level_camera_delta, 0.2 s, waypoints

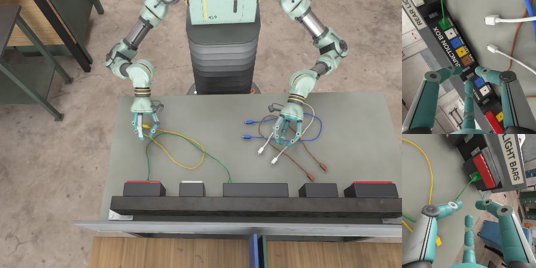R -294 993 469, -5 63 -77, -89 -39 -26, 29, tips 0 -23 147, 19 11 147, -20 11 147. L 240 1040 445, -33 38 -86, 5 92 39, 29, tips 0 23 146, 20 -11 147, -20 -11 147. Base. Camera 1988, -7 90 42, 100 7 0

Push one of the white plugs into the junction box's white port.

R500500500500500500499t500500500i500500500m500501500 L501514496517496517501t500500499i501500499m499500499 B500500500
